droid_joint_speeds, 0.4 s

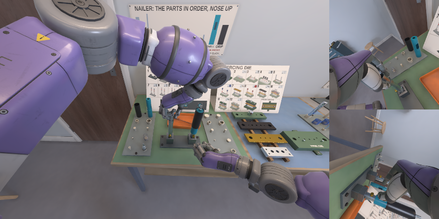R joints 85 70 -99 126 -108 -8 87, 434 -89 885, 86 37 -34, -40 92 0, 12, tips 15 28 124, 15 66 125, 6 43 74, -10 40 66. L joints 138 2 -117 82 106 -105 167, 493 43 977, 1 2 -100, 11 -99 -2, 13, tips 15 -30 125, 24 -57 126, 6 -60 126, -10 -40 66. Torso joints 409. Base. Head 10 42. Camera 176 14 1296, 73 13 -67, 17 -99 0

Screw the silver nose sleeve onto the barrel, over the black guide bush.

[-0.01, 0.00, 0.01, 0.00, 0.01, 0.00, -0.01, 0.87, 0.000, 0.000, 0.000, 0.000, 0.000, 0.000, 0.000, 0.000, 0.000, 0.000, 0.000, 0.000, 0.09, 0.12, 0.02, 0.44, -0.40, 0.18, -0.49, 1.00, 0.000, -0.012, -0.005, -0.001, 0.007, -0.004, 0.000, 0.005, -0.005, 0.000, 0.000, -0.012, 0.000, 0.000, 0.000, 0.000, 0.00, 0.00]
